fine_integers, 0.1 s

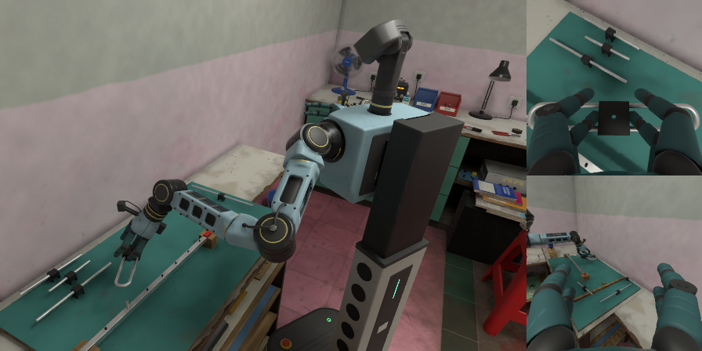R 385 -79 368, 19 98 -7, 98 -18 12, 112, tips 19 -66 131, 19 66 131, -19 66 131, -19 -66 131. L 258 678 121, 27 49 -83, 88 -47 1, 53, tips 19 35 131, 19 -35 131, -19 -28 131, -19 27 132. Base. Camera -584 861 804, 71 -53 -47, -56 -83 9
38534,-7897,36842,-13528,-12602,-13888,11170,1858,-6584,13116,1857,6569,13121,-1857,6569,13121,-1857,-6569,13122,25823,67796,12108,-23637,-14145,-7273,5297,1858,3465,13097,1857,-3452,13098,-1857,-2777,13144,-1857,2715,13163,0,0,0

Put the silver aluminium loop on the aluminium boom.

38544,-7902,36836,-13524,-12601,-13901,11170,1858,-6583,13117,1857,6567,13123,-1857,6567,13123,-1857,-6567,13123,20770,69849,12808,-20515,-17380,-6215,5268,1858,3491,13100,1857,-3422,13128,-1857,-1126,12739,-1857,1068,12755,-11,-2,-1
